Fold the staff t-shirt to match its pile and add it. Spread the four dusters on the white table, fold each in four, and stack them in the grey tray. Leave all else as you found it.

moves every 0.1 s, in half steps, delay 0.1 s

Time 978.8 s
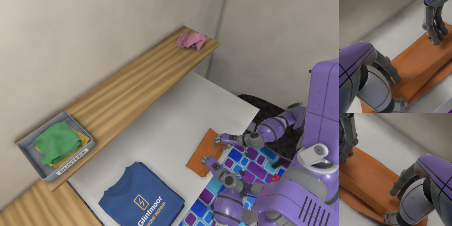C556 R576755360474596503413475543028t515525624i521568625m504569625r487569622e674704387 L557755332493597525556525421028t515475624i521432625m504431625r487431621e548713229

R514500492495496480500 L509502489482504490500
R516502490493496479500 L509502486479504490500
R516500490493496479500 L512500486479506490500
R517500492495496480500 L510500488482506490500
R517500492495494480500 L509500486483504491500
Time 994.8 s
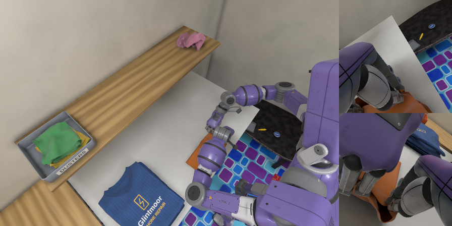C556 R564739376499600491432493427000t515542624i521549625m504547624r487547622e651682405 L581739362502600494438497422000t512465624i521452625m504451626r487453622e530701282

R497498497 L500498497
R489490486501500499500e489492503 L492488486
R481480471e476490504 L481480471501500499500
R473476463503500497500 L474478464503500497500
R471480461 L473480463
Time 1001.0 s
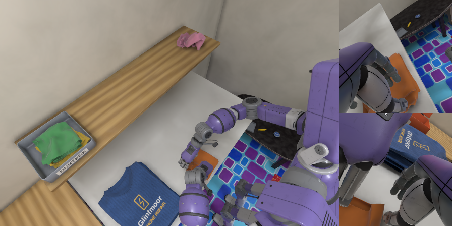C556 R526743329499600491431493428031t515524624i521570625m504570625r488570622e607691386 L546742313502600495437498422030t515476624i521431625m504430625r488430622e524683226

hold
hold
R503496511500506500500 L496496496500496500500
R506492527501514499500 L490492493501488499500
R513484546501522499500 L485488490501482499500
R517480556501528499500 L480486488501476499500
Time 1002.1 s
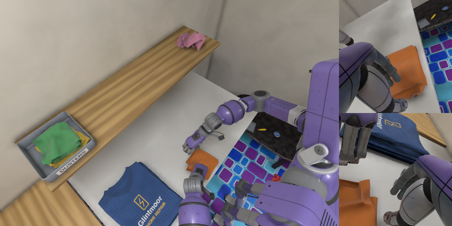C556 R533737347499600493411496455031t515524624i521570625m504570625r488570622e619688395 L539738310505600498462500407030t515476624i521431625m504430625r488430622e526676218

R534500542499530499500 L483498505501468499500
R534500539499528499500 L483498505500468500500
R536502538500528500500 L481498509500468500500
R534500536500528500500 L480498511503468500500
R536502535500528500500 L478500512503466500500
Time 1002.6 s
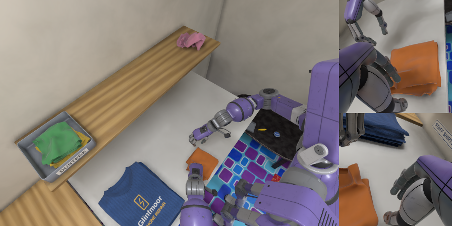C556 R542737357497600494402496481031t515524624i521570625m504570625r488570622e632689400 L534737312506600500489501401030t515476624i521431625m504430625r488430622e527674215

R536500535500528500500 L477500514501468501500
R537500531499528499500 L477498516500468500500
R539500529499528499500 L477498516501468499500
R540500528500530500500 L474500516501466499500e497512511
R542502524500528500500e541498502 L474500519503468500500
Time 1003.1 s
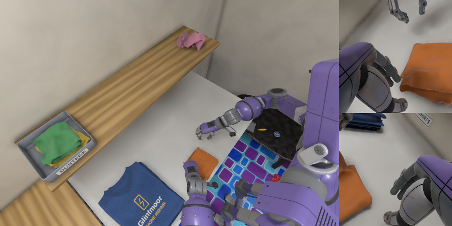C556 R551737366496600494400496507031t515524624i521570625m504570625r488570622e644690401 L528737316506600504519502402030t515476624i521431625m504430625r488430622e527677216

R542502521500528500500e538496502 L473500521501470501500
R536500518499524499500 L478500518500474500500
R527500511499516499500 L484502512500480500500
R513500505500508500500 L490500507
hold
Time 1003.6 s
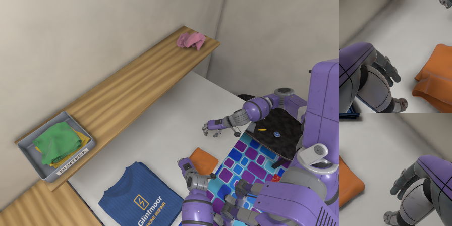C556 R560737370494600494404496526031t515524624i521570625m504569625r488570622e654690402 L523737320505600506541503409030t515476624i521431625m504430625r488430622e526681220

hold
R500500500 L500500500500500500500
L501500501
L505502511503498503500
L511504523506496503500
L519508534510494504500
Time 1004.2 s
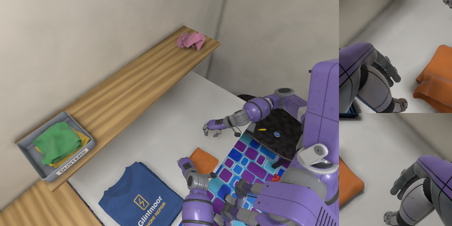C556 R560737370494600494404496527031t515524624i521570625m504570625r488570622e654690401 L523737322504600507541505409030t515476624i521431625m504430625r488430622e526682221

L520512542514494506500
L522520540515494507500
L517524536514492509500
L515526530514492509500
L511530526513494507500
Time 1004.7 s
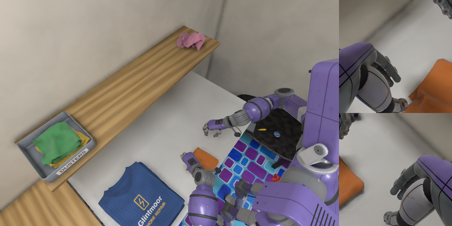C556 R560737370494600494404496527031t515524624i521570625m504570625r488570622e654690401 L528742332498598519546518413030t515476624i521431625m504430625r488430622e530694226

L509534521510496504500
L505538517
L504536513
L501528507
L500516503
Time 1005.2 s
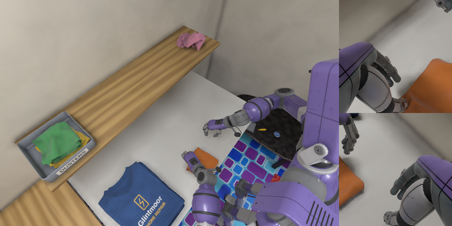C556 R560737370494600494404496527031t515524624i521570625m504570625r488570622e654690401 L529750337494597524548524415030t515476624i521431625m504430625r488430622e536703229

hold
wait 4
L500502500
L500504500
L501506501
hold
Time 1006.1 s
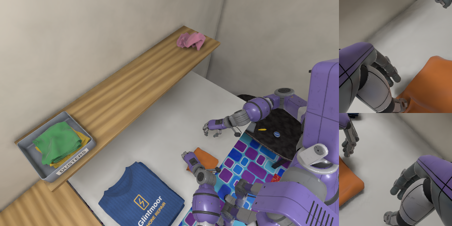C556 R560737370494600494404496527031t515524624i521570625m504570625r488570622e654690401 L529752337494597524548524415030t515476624i521431625m504430625r488430622e536704230

L499504501
L499504501
L499504501
L501504501
hold
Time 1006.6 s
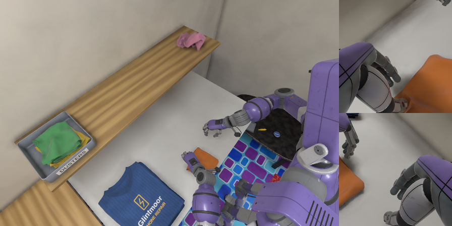C556 R560737370494600494404496527031t515524624i521570625m504570625r488570622e654690401 L529753337494597524548524415030t515476624i521431625m504430625r488430622e537704230

L500504500
L499504501
hold
hold
hold
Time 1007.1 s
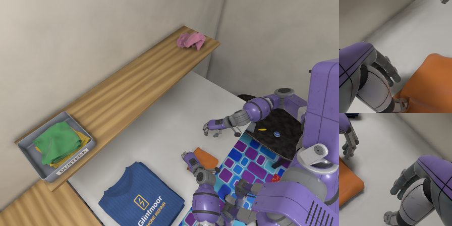C556 R560737370494600494404496527031t515524624i521570625m504570625r488570622e654690401 L529754338494597524548524415030t515476624i521431625m504430625r488430622e537705230

L500502500
hold
L500504500
L499504501
L500504503
L500504503
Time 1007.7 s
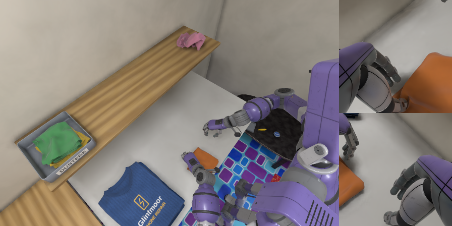C556 R560737370494600494404496527031t515524624i521570625m504570625r488570622e654690401 L529755338494597524548524415030t515476624i521431625m504430625r488430622e537705230

L500504500
L500504500
L500504500
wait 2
Lt499500501
L499502501
L500502506
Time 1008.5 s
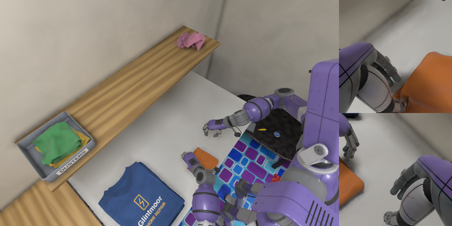C556 R560737370494600494404496527031t515524624i521570625m504570625r488570622e654690401 L529756338495597524548524415030t515475624i521431625m504430625r488430622e538705231

L500504508t500501500
L500504511
L501502513
L502502514
L502502514
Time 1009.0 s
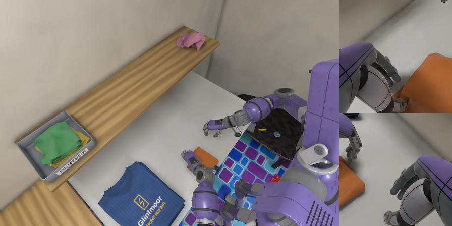C556 R560737370494600494404496527031t515524624i521570625m504570625r488570622e654690401 L529755340495597524548524415030t514476625i521431625m504430625r488430622e538706233

L502502514
L501502516t501500500
L501500516
L501500513
L501502510t501500500
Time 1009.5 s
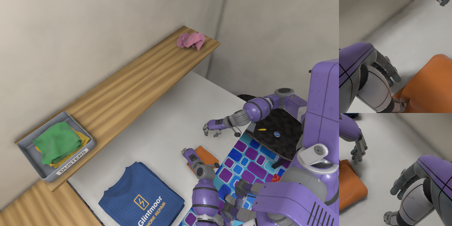C556 R560737370494600494404496527031t515524624i521570625m504570625r488570622e654690401 L530755344495597524548524415030t515476625i521431625m504430625r488430622e538708236

hold
hold
hold
L500490500499500499500
L499478499496500498500
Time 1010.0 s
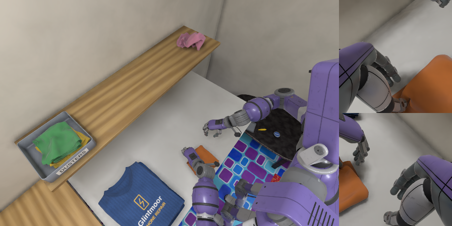C556 R560737370494600494404496527031t515524624i521570625m504570625r488570622e654690401 L530755345495597524548523415030t515476624i521431625m504430625r488430622e538709238

L497468494494498497500
L496464490493498496500
L493466481492496494500
L489472474489494494500
L485478464489494494500
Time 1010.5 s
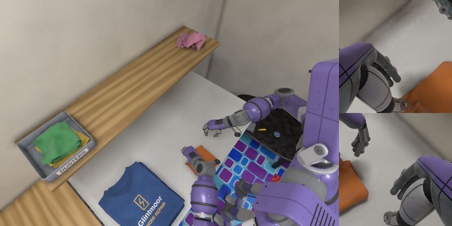C556 R560737370494600494404496527031t515524624i521570625m504570625r488570622e654690401 L529748342498598518550517415030t515476624i521431625m504430625r488430622e534705237

L483482459489494494500
L485488459492494494500
L488494467493496496500
hold
L497500494
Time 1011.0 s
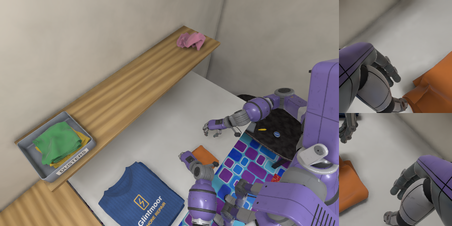C556 R560737370494600494404496527031t515524624i521570625m504570625r488570622e654690401 L526744332501599510555508417030t515476624i521431625m504430625r488430622e531699232

hold
hold
L500506506499496499500t500497500i500502500m500503500r500503500
L500512508499492499500t500495500i500504500m500505500r500506500
L501518513496488498500t500495500i500504500m500505500
L502522514496484498500t499495500i500505500m500505500r500504500
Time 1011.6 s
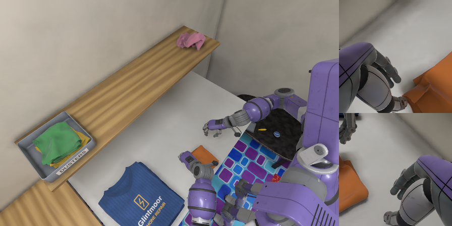C556 R560737370494600494404496527031t515524624i521570625m504570625r488570622e654690401 L525746333502600509558506419023t515472625i521433625m504434625r488434622e531700233

L501526513496484498500t500496499i500502500m500501500
L503528509496486498500t501486496i500508498m500504498
L503528506496490498500t500498499i500501499m500501499
L501528504497492500500t501492498i500505499m500504499r500506500e505510511
L501524501499494499500t499507502i500497501m500499501r500501500
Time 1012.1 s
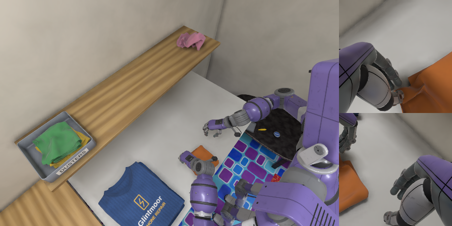C556 R560737370494600494404496527031t515524624i521570625m504570625r488570622e654690401 L526753336503600506567502426009t516463622i521440624m504439624r488437622e535706239

L501516501t500499500i500501500m500500501r500504500
L500508500t499507502i500497501m500498501r500497500
hold
L500500500
hold
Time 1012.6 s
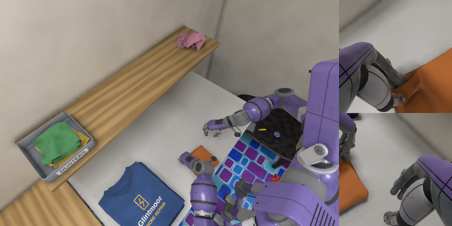C556 R560737370494600494404496527031t515524624i521570625m504570625r488570622e654690401 L526755336503600505569502427015t515468624i521438625m504438625r488438622e535707239

hold
L500504500
L500506500
L500506500
L500506500
L500506500
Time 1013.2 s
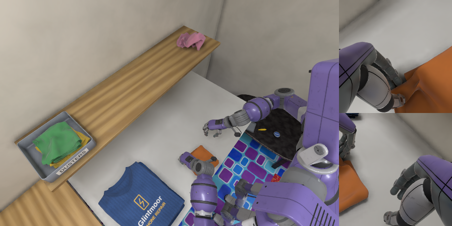C556 R560737370494600494404496527031t515524624i521570625m504570625r488570622e654690401 L526756336503600505569502427016t515469624i521438625m504438625r488437622e535707239

L500506500
L500506500
L500508500
hold
Lt501500500
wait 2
Lt501495500i500505500m500505500r500506500
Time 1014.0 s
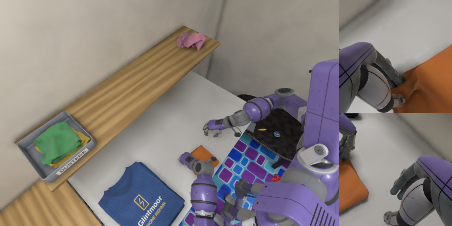C556 R560737370494600494404496527031t515524624i521570625m504570625r488570622e654690401 L526757336503600505569502427016t514469624i521438625m504438625r488437622e536708240

L500506500
Li500505500m500505500r500506500
Lt500495500i500505500m500506500r500506499
L499504499t500495500i500505500r500506500
Lt500499500i500506500m500506500r500506500
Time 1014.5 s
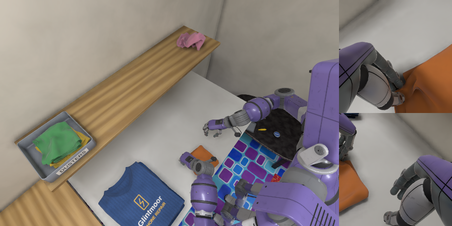C556 R560737370494600494404496527031t515524624i521570625m504570625r488570622e654690401 L526757336503600505569502427006t515465625i521444626m504444626r487446622e536708240

L499506499i500506499m500507499r500505500
Li500506499m500507499r500505500
Lt501491497i500505498m501504497
Lt503474490i499513494m501508495
Lt505460480i498520489m501510494
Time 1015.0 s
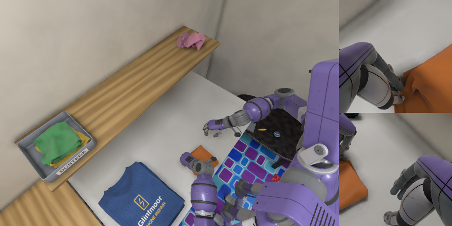C556 R560737370494600494404496527031t515524624i521570625m504570625r488570622e654690401 L526757336503600505569502427000t515464624i521451625m504451625r487453622e536708240

Lt506458476i496523487m501512494
L500506500m502511494
Lt507460476i497525487m502511494
hold
hold
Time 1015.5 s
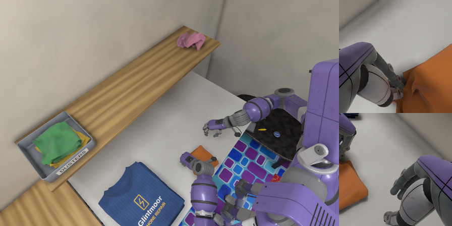C556 R560737370494600494404496527031t515524624i521570625m504570625r488570622e654690401 L526757336503600506569502427000t515459623i521449626m505451625r487453622e536708240

Li497526486
Lt506461476m499513493
hold
hold
hold
hold
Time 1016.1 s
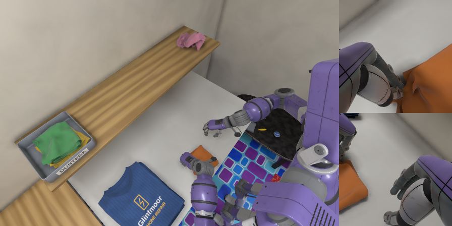C556 R560737370494600494404496527031t515524624i521570625m504570625r488570622e654690401 L526757336503600506569502427000t515458623i521449626m503452625r487453622e536708240

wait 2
L500496500
L500490500
L498482504499500501500
L501474507t507461476
L503468511499502501500i497527485
L502468514
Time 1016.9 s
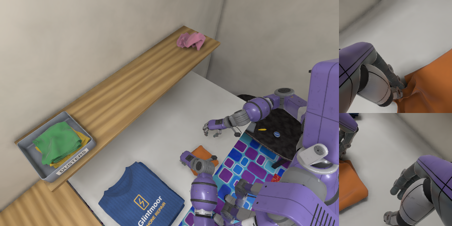C556 R560737370494600494404496527031t515524624i521570625m504570625r488570622e654690401 L526754337503600505569502427000t515458623i521449626m503452625r487453622e535708241

L504470518500504500500
L507474521500504500500
L509480521500504500500
L511486523500504500500
L512490527500504500500
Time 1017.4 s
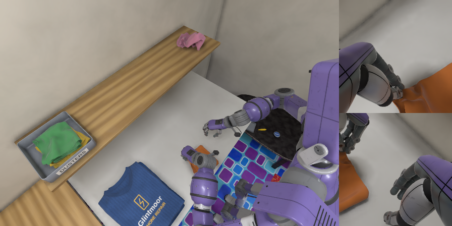C556 R560737370494600494404496527031t515524624i521570625m504570625r488570622e654690401 L528747341502600504566502425000t515458623i521449626m503452625r487453622e533707246

L513492529500504500500
L512494524500504500500
L509496519
L505500511500502500500
hold
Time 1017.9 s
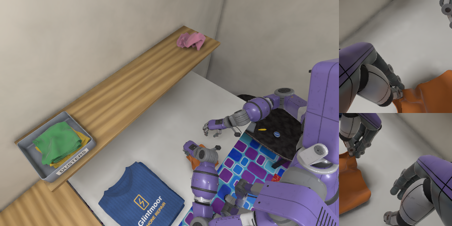C556 R560737370494600494404496527031t515524624i521570625m504570625r488570622e654690401 L531745348502600504564502423000t515458623i521449626m503452625r487453622e534709252

hold
hold
L500506497
L499514496500502500500
L496524493
L495528491500504497500
